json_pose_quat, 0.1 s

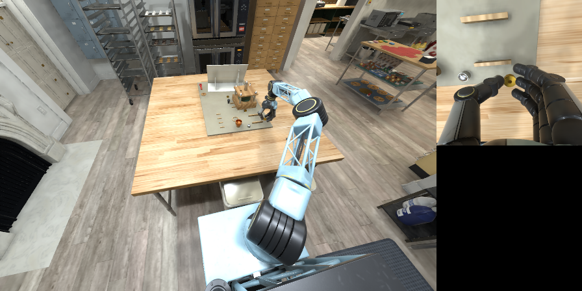R 868 -414 990, 0 1 -100, -17 -99 -1, 22, tips 0 -22 175, 30 16 176, 0 23 178, -30 17 176. Base. Camera 15 186 1791, 62 -14 -77, -22 -98 0
{"arm": {"position": [0.868, -0.414, 0.990], "rotation": [0.007, -0.996, 0.085, 0.002], "gripper": 0.022, "thumb": [0.000, -0.022, 0.175], "index": [0.030, 0.016, 0.176], "middle": [0.000, 0.023, 0.178], "ring": [-0.030, 0.017, 0.176]}, "base": [0.000, 0.000, 0.000]}

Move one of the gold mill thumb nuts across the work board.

{"arm": {"position": [0.862, -0.449, 0.972], "rotation": [0.002, -0.996, 0.092, -0.002], "gripper": 0.007, "thumb": [0.000, -0.016, 0.174], "middle": [0.000, 0.012, 0.175]}}
